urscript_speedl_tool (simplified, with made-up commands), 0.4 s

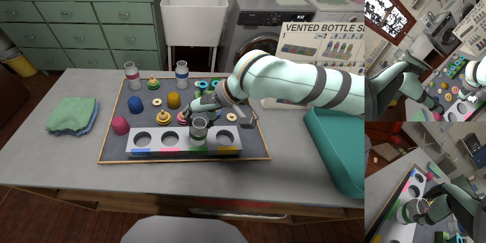R 45 364 257, 1 100 1, -97 0 25, 38, tips 12 13 105, 18 64 105, 3 64 105. L 17 40 252, 0 100 0, -6 0 -100, 81, tips 13 10 103, 18 -89 104, 3 -90 105. Base. Head 3 45. Camera 493, -1 81 59, 100 1 0

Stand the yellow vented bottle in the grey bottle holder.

right: speedl(in_tool([-0.073, -0.025, -0.080, 0.01, 0.01, 0.57]), a=5)
right: rq_move(76)
right: set_thumb([0.000, -0.019, 0.000])
right: set_index([0.000, 0.022, 0.000])
right: set_middle([0.000, 0.022, 0.000])
left: speedl(in_tool([0.000, 0.000, 0.000, 0.00, 0.00, 0.00]), a=5)
left: rq_move(0)
left: set_thumb([0.000, 0.000, 0.000])
left: set_index([0.000, 0.000, 0.000])
left: set_middle([0.000, 0.000, 0.000])
set_base([0.000, 0.000, 0.000])
set_head([0.00, 0.00])
